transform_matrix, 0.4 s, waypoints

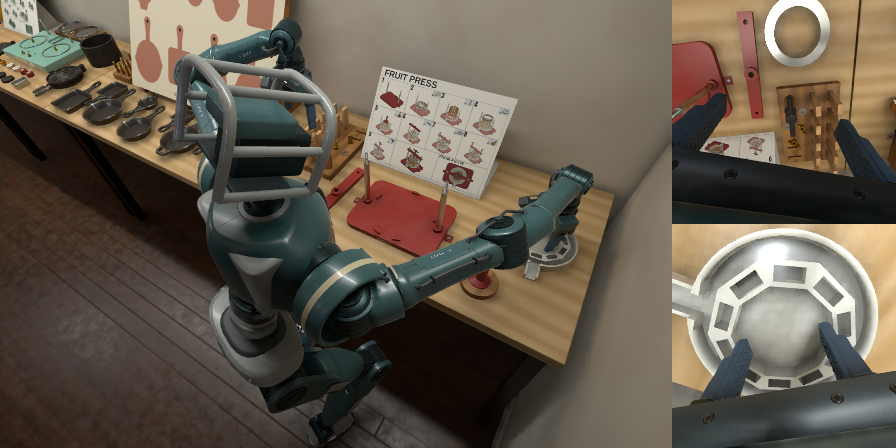R 646 -283 37, 1 2 -100, 48 88 2, 69. L 291 302 293, 0 1 -100, 0 100 1, 110. Base. Camera -122 -503 896, 33 55 -77, 80 -59 -8
right matrix: -0.878 0.479 0.007 0.646 0.480 0.877 0.018 -0.283 0.003 0.019 -1.000 0.037; gripper: 0.069
left matrix: -1.000 0.000 0.002 0.291 0.000 1.000 0.007 0.302 -0.002 0.007 -1.000 0.293; gripper: 0.110
base: 0.000 0.000 0.000

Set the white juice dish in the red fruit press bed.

right matrix: -0.877 0.479 0.012 0.646 0.480 0.877 0.017 -0.284 -0.002 0.020 -1.000 0.019
left matrix: -1.000 0.000 0.002 0.291 0.000 1.000 0.008 0.302 -0.002 0.008 -1.000 0.293
